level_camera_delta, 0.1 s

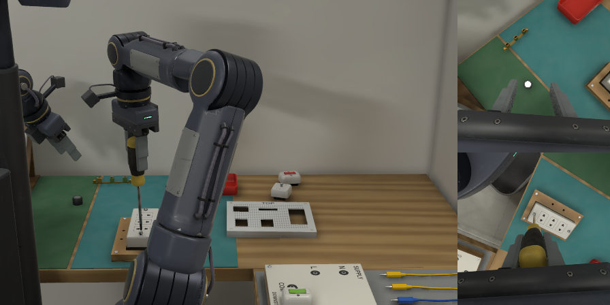R -179 515 1318, 2 100 0, -56 1 83, 29. L -372 582 1551, 39 84 38, 70 0 -71, 50. Base. Camera 726, 0 35 94, 100 0 0

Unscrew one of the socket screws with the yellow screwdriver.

R500500500500559501471 L500500500 B500500500
